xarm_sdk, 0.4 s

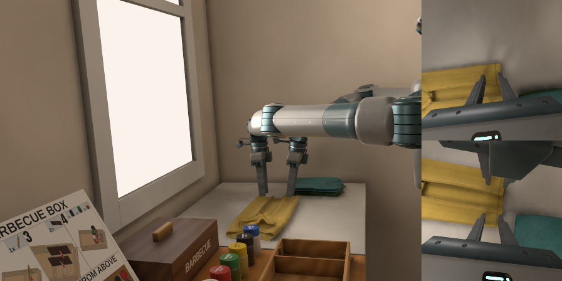R 650 -90 820, 19 8 -98, 40 -91 0, 36. L 746 -47 820, -3 -1 -100, 40 -92 0, 36. Base. Camera -270 1264 1258, 69 -71 -13, -72 -69 -8
right.set_servo_cartesian([649.6, -90.3, 820.4, 179.8, -11.8, 23.9])
right.set_gripper_position(239)
left.set_servo_cartesian([745.8, -47.4, 820.1, -180.0, 1.9, 23.7])
left.set_gripper_position(239)
base.move(0.0, 0.0, 0.0)

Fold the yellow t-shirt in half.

right.set_servo_cartesian([650.5, -90.6, 811.2, 179.8, -11.8, 23.9])
left.set_servo_cartesian([745.8, -47.3, 811.4, -180.0, 1.9, 23.7])
base.move(0.0, -0.1, 0.0)
